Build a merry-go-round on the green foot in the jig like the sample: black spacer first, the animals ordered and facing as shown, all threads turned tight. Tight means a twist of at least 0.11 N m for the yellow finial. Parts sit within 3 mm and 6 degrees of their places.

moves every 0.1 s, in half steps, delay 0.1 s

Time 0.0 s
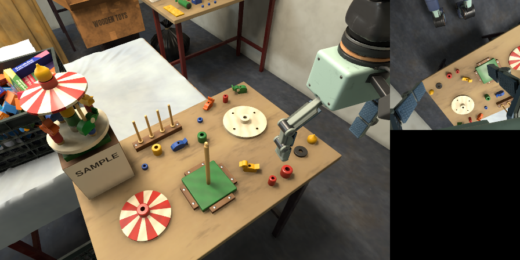C548 R551589316500600499404500471138e563500231

hold
R500494500
R500480500e500482500
R500462500e500464500
R500454500e500456500
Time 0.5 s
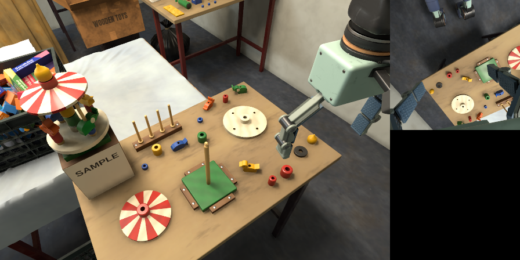C548 R551584316500600499404500471138e563496231

R500454500e500458500
R500460500e500458500
R500476500e499464503
hold
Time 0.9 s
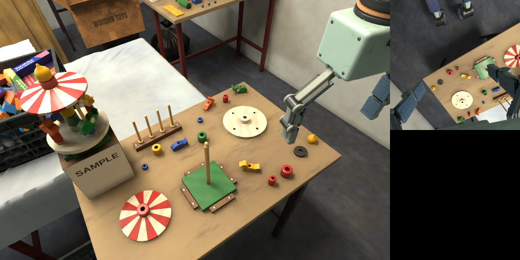C548 R551576316500600499404500471138e563488231

hold
hold
hold
R500498500
B501499501
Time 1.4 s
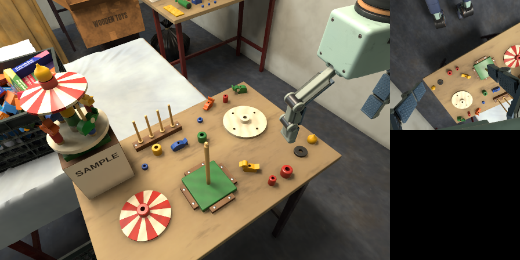C548 R551576316500600499404500471138e563487231

B506495504
B513489509
B521483515
B528478520
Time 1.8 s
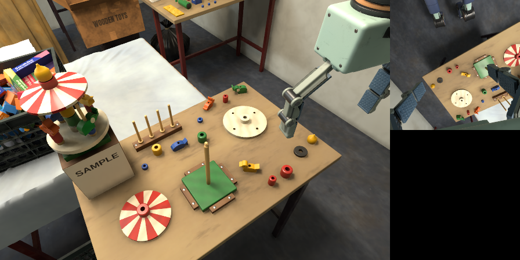C548 R550576322500600499405500469138e565487237

B534474523
B539470526
B542468529
B544466531
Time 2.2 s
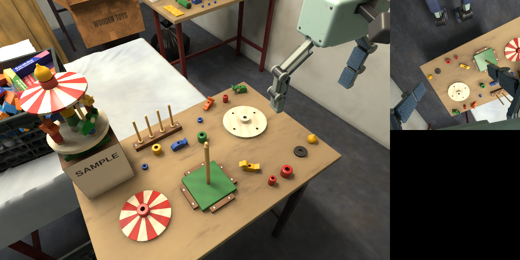C548 R548576339500600499408500462138e569487256

B544466530
B543466530
B541468528
B538471527
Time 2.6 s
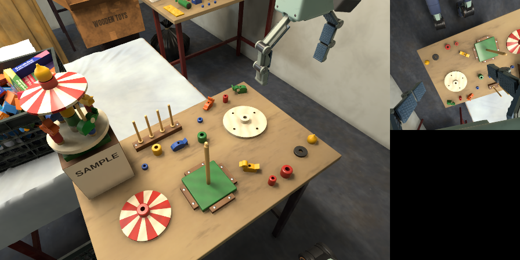C548 R544576360500600499411500454138e573487279

B533474524
B527478519
B521483515
B515489510
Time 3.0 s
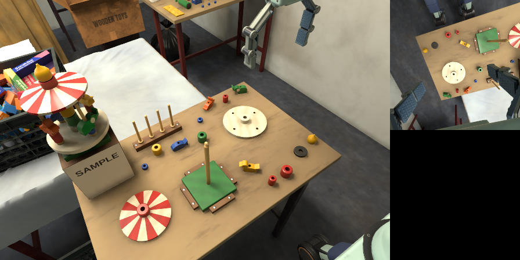C548 R541576373500600499414500448138e574487294

B507495505
hold
hold
R508502498 B500500500
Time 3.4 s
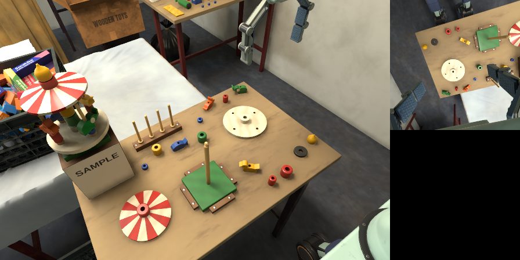C548 R540576374500600499415500447138e574487296

R517510498500498500500
R532530492501494502500
R543552487505490504460
R551570488511480508460
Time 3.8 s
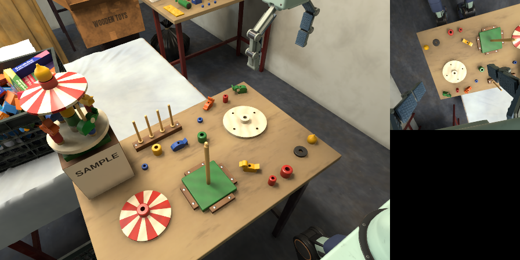C548 R546582373499600500417499444138e576487293

R552578487515472510460
R548574487513468511460
R544570489513466511460
R537564493514468513460
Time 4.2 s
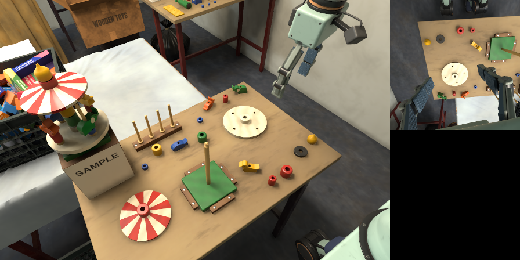C548 R556598371489599509432499426091e579486289

R534562491512468514471
R534560491512466514500
R535562492510466515500
R535564492509466516500
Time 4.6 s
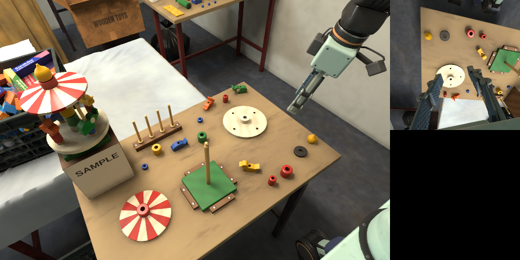C548 R565614368472595513455499411062e580486293

R534568491509466516500
R535574490507466517500
R537582489507466517500
R535586492505470513500
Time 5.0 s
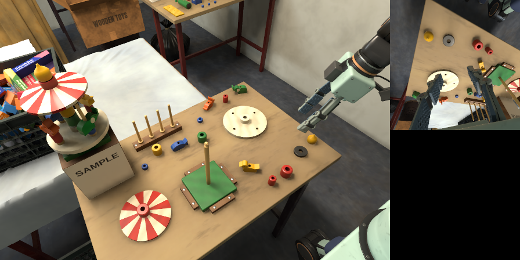C548 R571628367459591509475499403062e587492312

R530584492503478510500
R519568494501488506500
R511546496501494502500
R504522498
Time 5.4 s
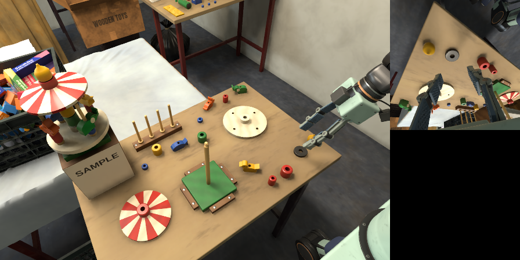C548 R576643365453588506486499401062e596501327

hold
hold
hold
R497514499
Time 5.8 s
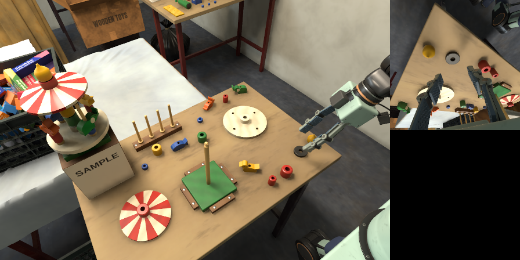C548 R576644365453588506486499401062e596501327

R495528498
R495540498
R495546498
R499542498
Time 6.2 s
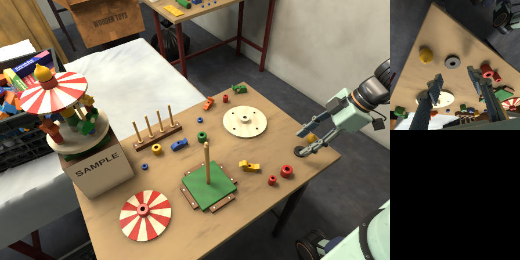C548 R575653365453588505486499401062e599507333

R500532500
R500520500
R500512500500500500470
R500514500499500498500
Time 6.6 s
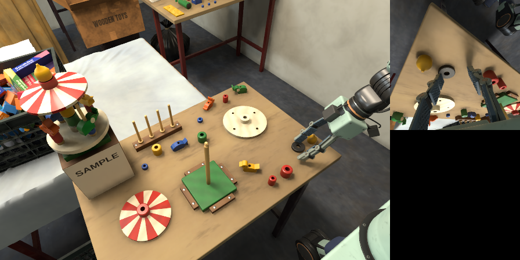C548 R575655365453588507486501401061e602509336

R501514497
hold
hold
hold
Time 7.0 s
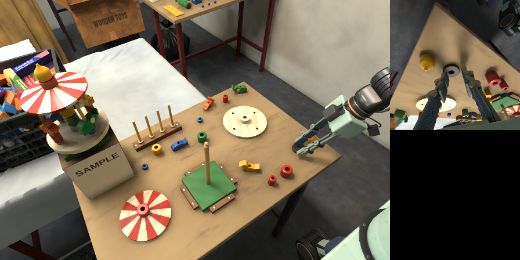C548 R575655366454588509487503401033e603509335

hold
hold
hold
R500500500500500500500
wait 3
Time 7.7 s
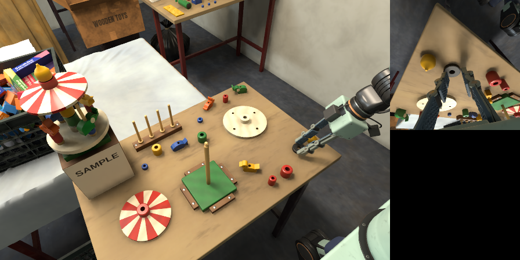C548 R575655366454588510486504401032e603509335

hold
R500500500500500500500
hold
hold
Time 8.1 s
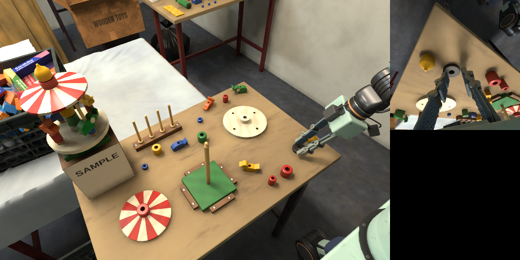C548 R575655366454588509487503401032e603509335

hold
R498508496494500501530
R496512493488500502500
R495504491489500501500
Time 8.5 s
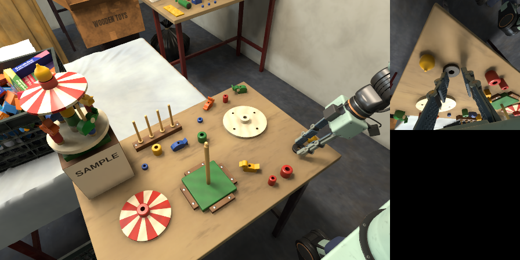C548 R575655366453588506486500401042e602509336

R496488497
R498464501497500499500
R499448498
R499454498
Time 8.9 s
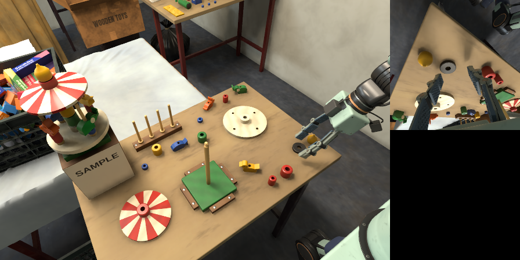C548 R575648365453588504486497401062e597505331

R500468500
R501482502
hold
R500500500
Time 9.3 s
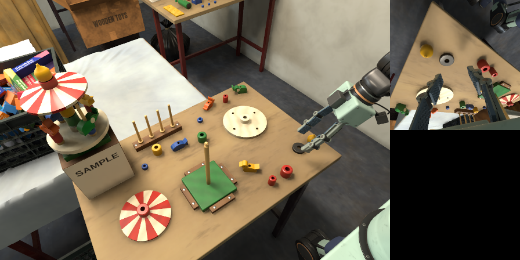C548 R575644365453588504486497401062e595502328

hold
hold
R500496504502496499500
R500490509503490501500
R500492512503482501500
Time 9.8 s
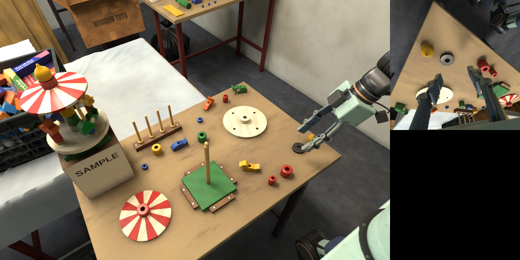C548 R575643366453588503490498401062e595501328

R499498514500478500500
R499506514500482500500
R499510510500488500500
R497508504500494500500
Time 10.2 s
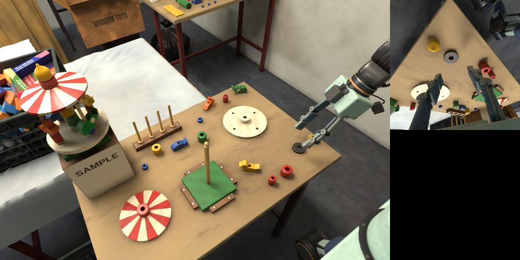C548 R575644369453588497503498400062e595504331

R499502503
hold
hold
R500514500
R500528500503500501500
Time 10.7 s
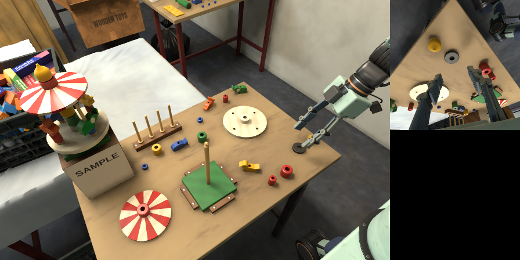C548 R574644369453588497504498400062e595505332

R500542500
R501548497
R502542499
R500530500
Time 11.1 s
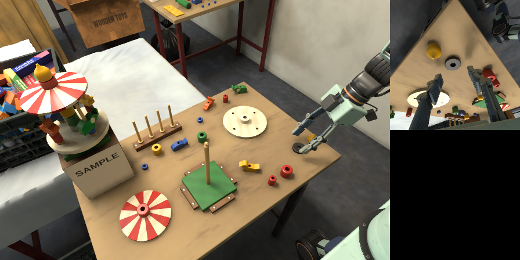C548 R574653369452588497504499400062e599511338

R500518500
R500512500500500500470
R500506500
R500504500
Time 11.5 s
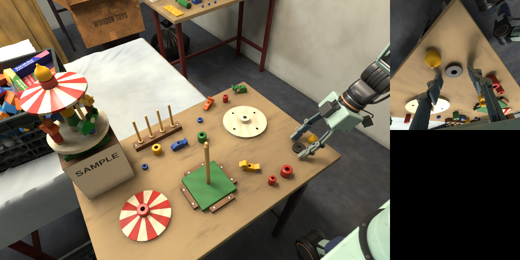C548 R574657369452588497504499400057e600513340

hold
hold
hold
hold
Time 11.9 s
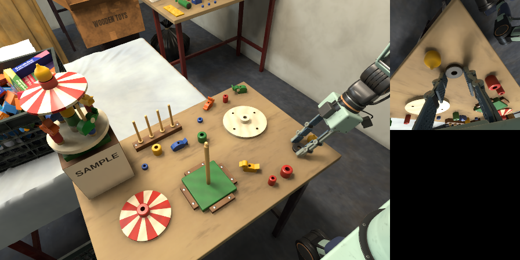C548 R574657369452588497504499400041e600513340

R498484501
R492464498e474472478
R474444489500498500500
R453432480500494500500
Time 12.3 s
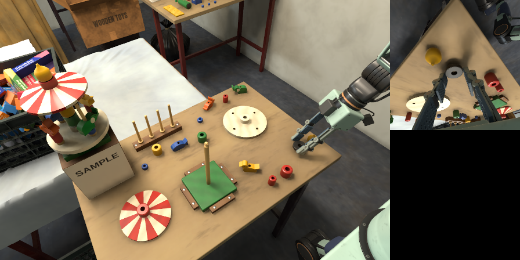C548 R573652368453588498504500400041e596508335

R435426474500488500500
R424428469498484501500
R417430466498482501500
R414434465498480501500
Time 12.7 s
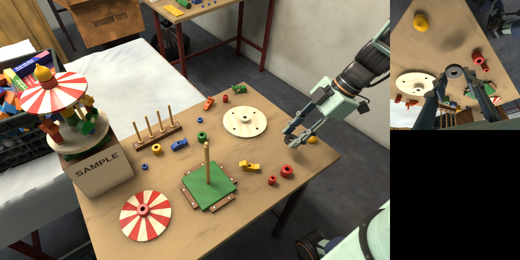C548 R557635361454588493514499401041e586497322

R413436466498476501500
R412438464498474501500
R412442464499476503500
R412442464499476503500
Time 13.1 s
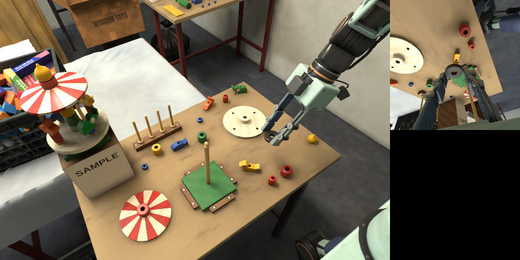C548 R541623355456589485530499405041e578491310

R409442463501476502500
R408444462501476502500
R408448462499480503500
R410452465499484503500
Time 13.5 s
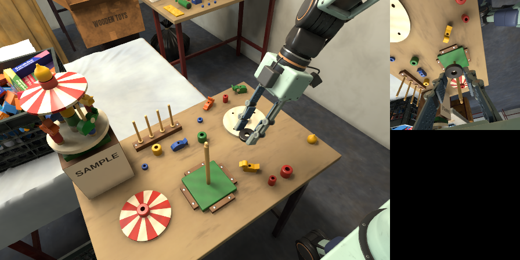C548 R521611346459589478546500411041e574489301

R414460468498488501500
R421468468498492501500
R441484476499496503500
R463496486
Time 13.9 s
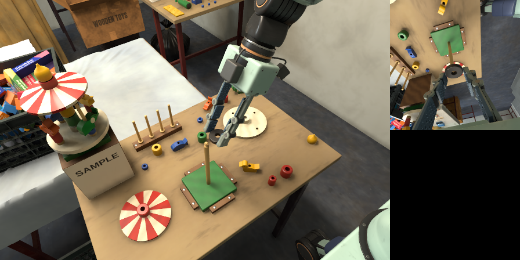C548 R503603339461588474553499415041e571488299

R483502494
hold
hold
hold
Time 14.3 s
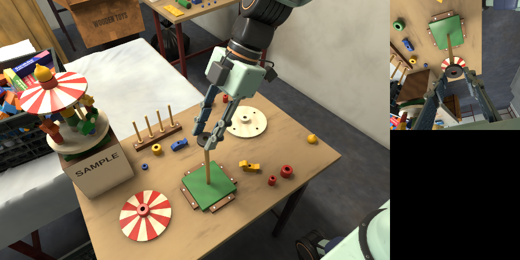C548 R500603338460588474553499415041e571488299

hold
R500512500
R499526503
R499534503
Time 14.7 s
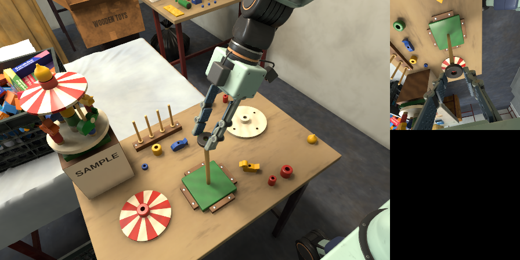C548 R500605338460588474553499415041e570489301

R500538500
R500546500
R500558500
R500570500
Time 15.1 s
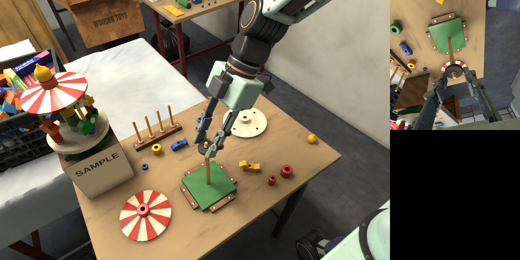C548 R500614338460588474553499415041e568492308

R500578500
R500580500
R501580502
R501580502
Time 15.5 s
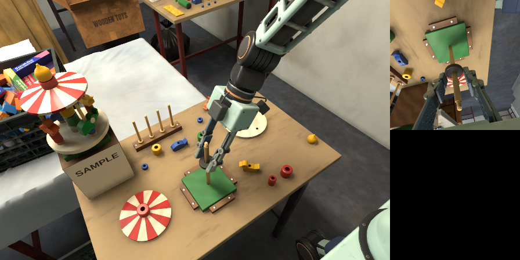C548 R500631338460588474553499415041e564499322

R500580500
R500572500
R501560502
R502544499e488530532
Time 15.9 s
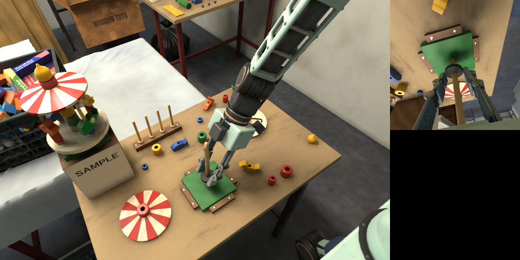C548 R500647338460588474553499415041e562508335

R500528500e489518517
R500514500e496510509
R500506500499500498513e498506505
R500502500e499502503
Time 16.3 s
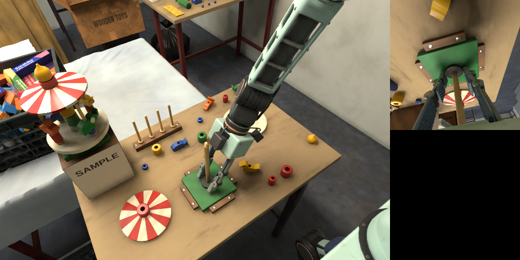C548 R500653338460588474553499415041e560511338

hold
hold
hold
hold
R506486503
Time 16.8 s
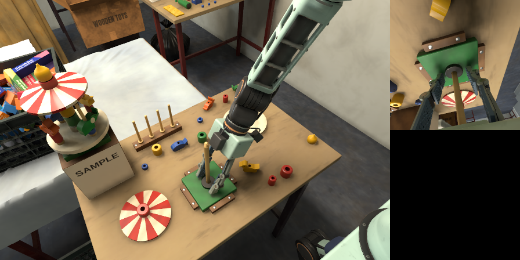C548 R500653338460588474553499415054e560511338

R514472508
R522458515501500502500
R528454526
R536458544500496500500
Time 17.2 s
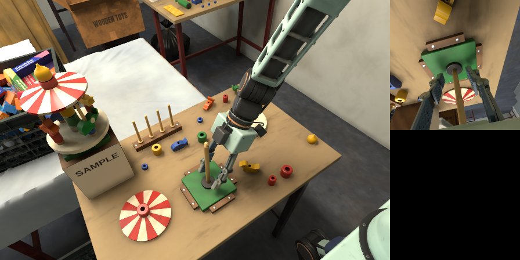C548 R503646341460588474553500415054e564505332

R543466565499492498503
R547478581499486498500
R549486589500482500500
R549496592500480500500e506530536
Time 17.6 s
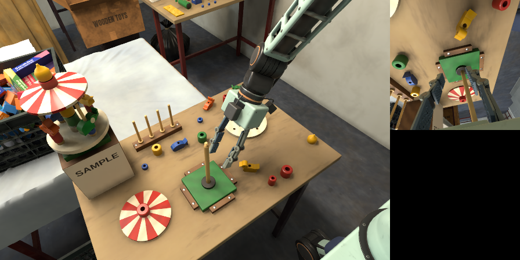C548 R513640355462588471559499420054e568506334

R547500593500480500500
R545504594502478499500
R545506594502478499500
R543508590500482500500
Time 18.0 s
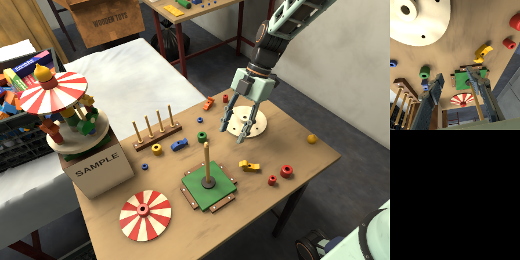C548 R523640376467588466572499430057e569516344

R543512590500484500500
R539512583502488499500
R535514576502492499500
R524512555503496501500
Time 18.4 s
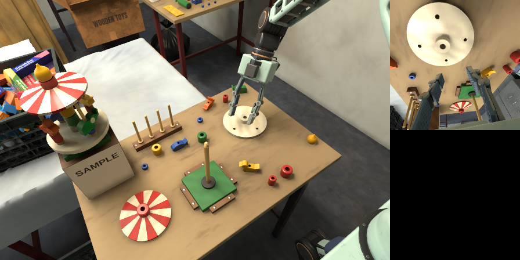C548 R532642395472588462579499439057e571529354

R516510537
R508506518
hold
hold
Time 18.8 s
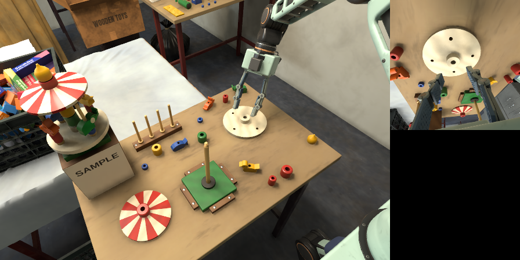C548 R535644401472588462580500440057e572533357

hold
R500510500
R502522499499500498500
R502532499
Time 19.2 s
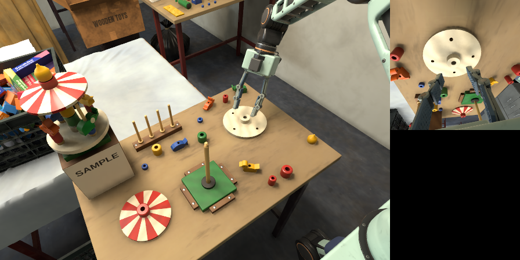C548 R535645401472588462580500439057e571534357

R502536499
R500532500
R500524500e495514507
R500514500e493508504
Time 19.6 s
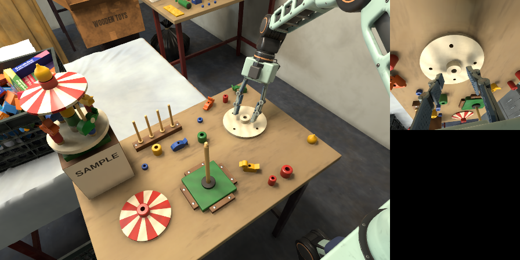C548 R535652401472588462580499439057e571538359

R500508500500500500469e496504502
R500506500e497502499
R500504500
hold
